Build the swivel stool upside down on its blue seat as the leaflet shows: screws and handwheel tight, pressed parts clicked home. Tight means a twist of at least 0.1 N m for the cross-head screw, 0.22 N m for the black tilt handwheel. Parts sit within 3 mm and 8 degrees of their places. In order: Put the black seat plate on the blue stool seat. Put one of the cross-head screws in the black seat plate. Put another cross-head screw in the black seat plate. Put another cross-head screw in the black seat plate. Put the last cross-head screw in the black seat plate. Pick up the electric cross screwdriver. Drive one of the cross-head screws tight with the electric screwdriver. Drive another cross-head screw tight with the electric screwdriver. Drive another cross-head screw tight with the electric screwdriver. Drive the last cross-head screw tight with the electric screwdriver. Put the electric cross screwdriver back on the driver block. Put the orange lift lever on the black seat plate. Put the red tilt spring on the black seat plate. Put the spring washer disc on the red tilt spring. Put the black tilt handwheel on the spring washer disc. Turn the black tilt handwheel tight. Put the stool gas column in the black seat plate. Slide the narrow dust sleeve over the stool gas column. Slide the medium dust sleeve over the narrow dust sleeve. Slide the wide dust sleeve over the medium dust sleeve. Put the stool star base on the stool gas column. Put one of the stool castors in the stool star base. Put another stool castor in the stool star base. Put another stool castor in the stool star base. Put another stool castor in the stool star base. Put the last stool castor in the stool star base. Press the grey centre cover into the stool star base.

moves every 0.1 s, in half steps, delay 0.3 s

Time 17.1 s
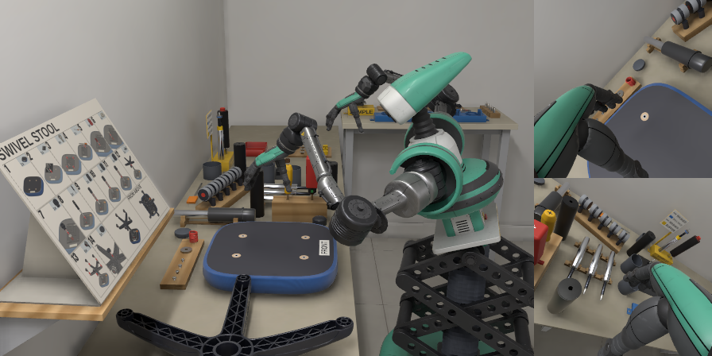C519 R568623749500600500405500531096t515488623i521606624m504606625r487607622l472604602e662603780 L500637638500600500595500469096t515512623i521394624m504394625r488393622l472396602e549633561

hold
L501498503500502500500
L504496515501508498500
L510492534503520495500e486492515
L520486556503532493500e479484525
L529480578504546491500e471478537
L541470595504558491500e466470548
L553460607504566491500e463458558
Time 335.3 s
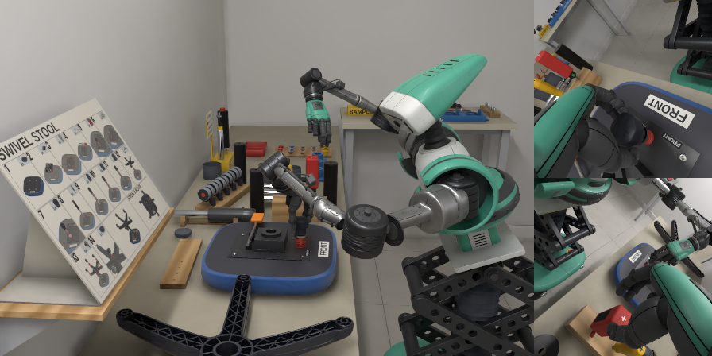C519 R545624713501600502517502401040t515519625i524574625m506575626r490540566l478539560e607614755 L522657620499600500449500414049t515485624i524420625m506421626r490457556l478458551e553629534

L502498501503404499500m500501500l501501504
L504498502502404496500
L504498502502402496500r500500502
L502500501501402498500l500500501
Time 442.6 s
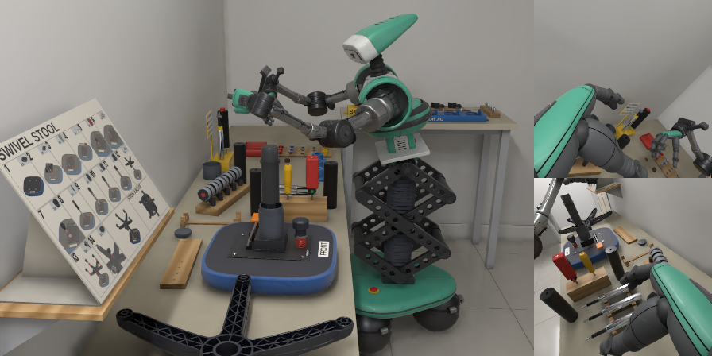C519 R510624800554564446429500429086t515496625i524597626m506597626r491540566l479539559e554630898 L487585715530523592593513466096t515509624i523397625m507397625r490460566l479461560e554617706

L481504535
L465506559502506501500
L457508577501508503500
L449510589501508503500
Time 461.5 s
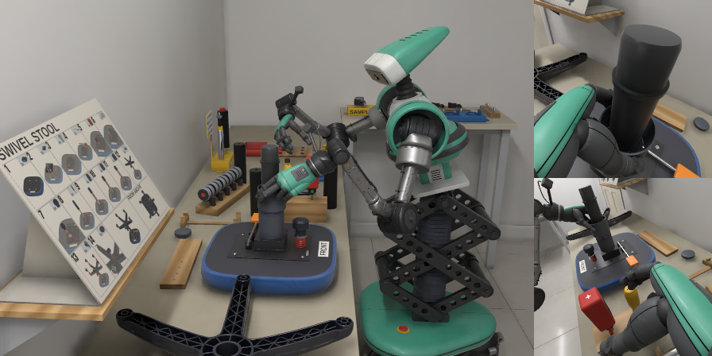C519 R525631728554565446429500430086t515496625i524597626m506597626r491540566l479539559e569649818 L501637624450572549571501570074t515498624i523409626m506409626r490457556l478458551e595667642

L496508500
L498508499
L503506499
L505506498
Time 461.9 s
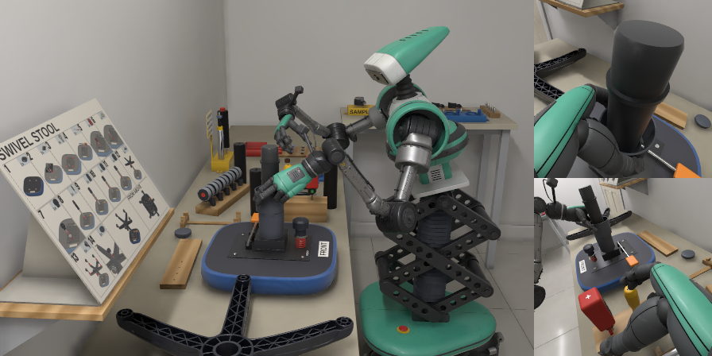C519 R525631728554565446429500430086t515496625i524597626m506597626r491540566l479539559e569649818 L499638624453573550571498570074t515498624i523409626m506409626r490457556l478458551e593665641

L507506499
L506504501
L507504503500500500500
L505502504501500503500
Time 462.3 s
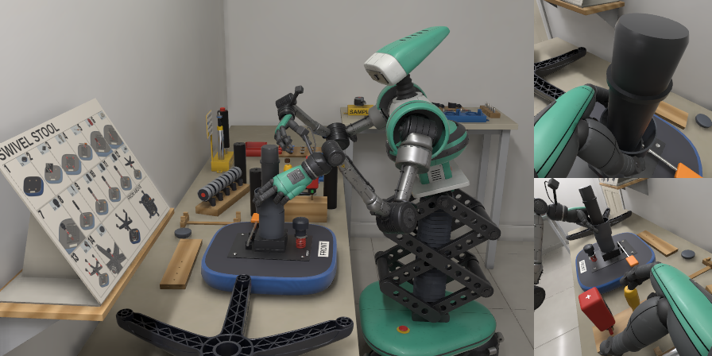C519 R525631728554565446429500430086t515496625i524597626m506597626r491540566l479539559e569649818 L499639624453573550571498570074t517498624i523409626m506409626r490457556l478458551e594666641

L502500505500500504500
L498500504
L499504502498500504500
L500508500
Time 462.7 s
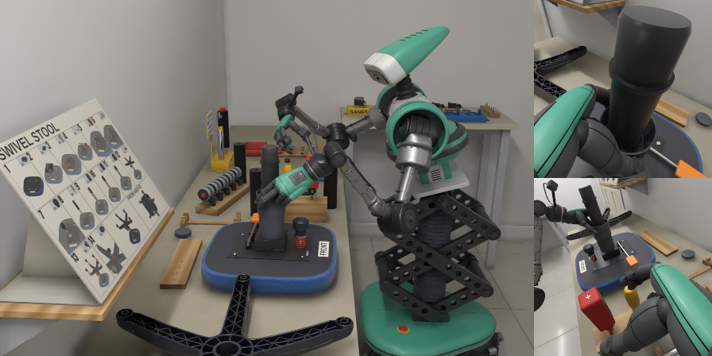C519 R525631728554564446429500430086t515496625i524597626m506597626r491540566l479539559e569649818 L501640624453573550571498570074t515498624i523409626m506409626r490457556l478458551e595667642

L501510498499500502500
L501510498501500503500
L501510498500500504500
L501508498
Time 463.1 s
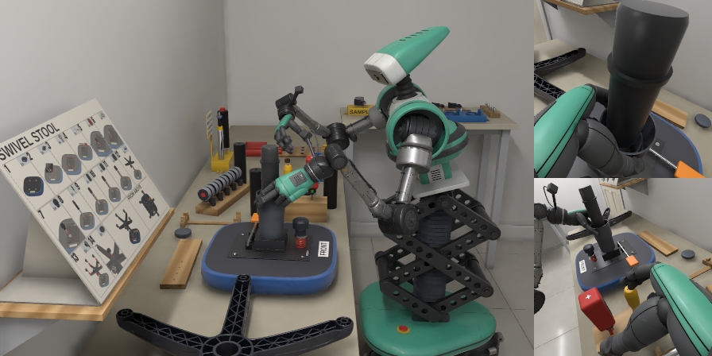C519 R525631728554565446429500430086t515496625i524597626m506597626r491540566l479539559e569649818 L500641625451572549571500570074t515498624i523409626m506409626r490457556l478458551e596668643

hold
hold
hold
L501514498
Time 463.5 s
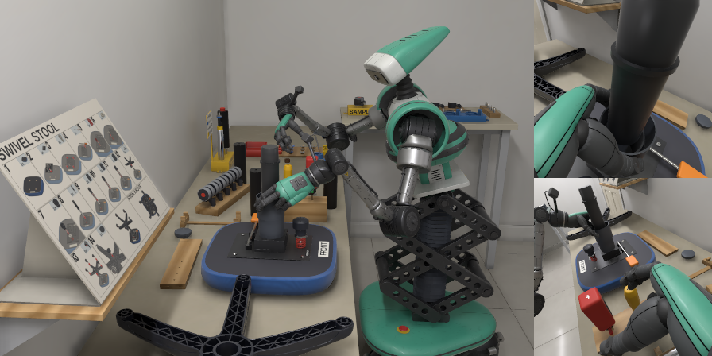C519 R525631728554565446429500430086t515496625i524597626m506597626r491540566l479539559e569649818 L500644624449571549571502570074t515498624i523409626m506409626r490457556l478458551e597670645

L501530498
L501544498
L502550496
L501544498
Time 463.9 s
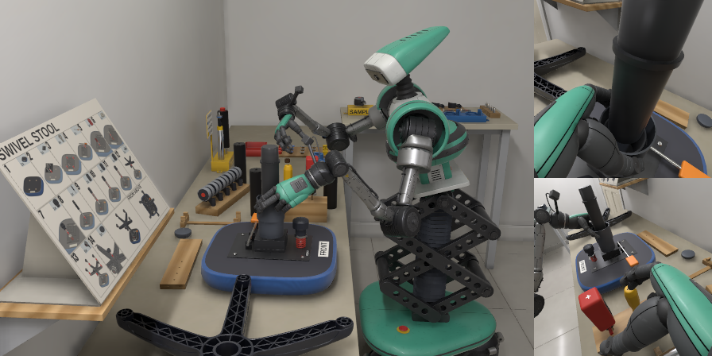C519 R525631728554565446429500430086t515496625i524597626m506597626r491540566l479539559e569649818 L500646624449571549571502570074t515498624i523409626m506409626r490457556l478458551e598670645

L501530498
L503516499
hold
L500498500498500499500
